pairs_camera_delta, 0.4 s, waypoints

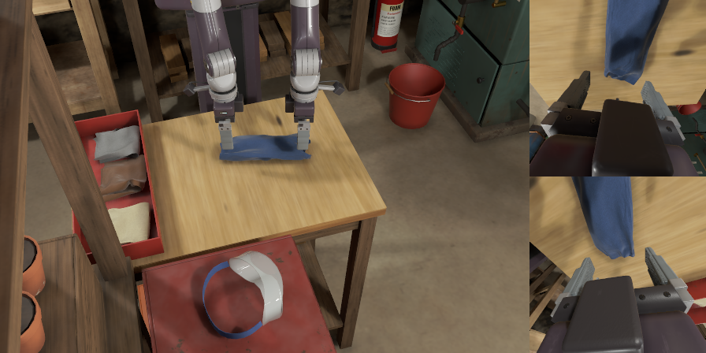R -96 -120 1458, 4 67 74, 0 74 -67, 94. L 98 -119 1452, 1 67 74, 1 -74 67, 94. Base. Camera 1874, -3 -68 -74

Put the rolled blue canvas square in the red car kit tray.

R: position x=+28 y=+18 z=+16 rotation rx=+0.0 ry=+3.0 rz=-2.7 | L: position x=-31 y=+14 z=+23 rotation rx=+0.1 ry=-2.7 rz=+2.5 | base forward=+0 left=+0 turn_left=+0.0
